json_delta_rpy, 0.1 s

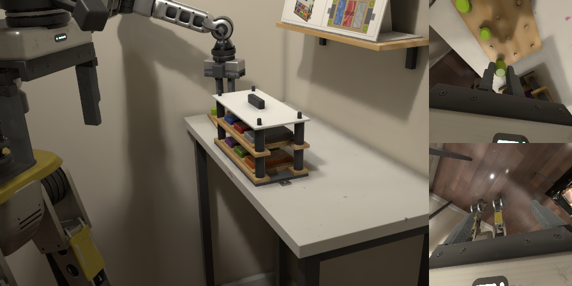R 348 -205 295, 0 0 -100, 0 -100 0, 110. L 240 612 89, 1 1 -100, 99 -12 1, 23. Base. Camera 701 -591 465, -36 86 -37, 93 37 -5

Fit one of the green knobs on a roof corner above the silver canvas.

{"left": {"position": {"x": 11.3, "y": -11.0, "z": 17.8}, "rotation": {"roll": 0.1, "pitch": -0.2, "yaw": -1.6}, "grip": 0.12}}
